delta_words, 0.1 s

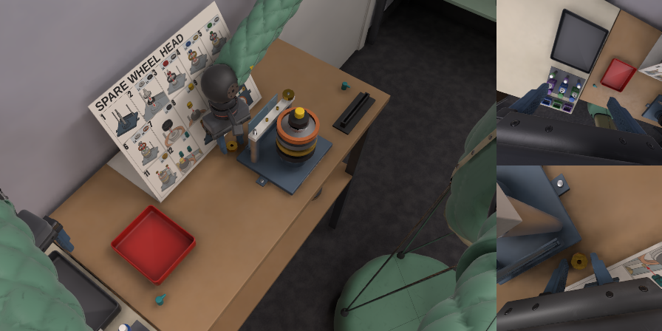R -54 1021 715, 9 99 -11, -81 1 -59, 42. L -332 718 252, 0 100 0, 47 0 88, 110. Camera 1903, -1 84 54, 100 1 0

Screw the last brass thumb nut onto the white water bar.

R right 1 down 3 tipaway 0 close 37 L right 0 tipaway 0
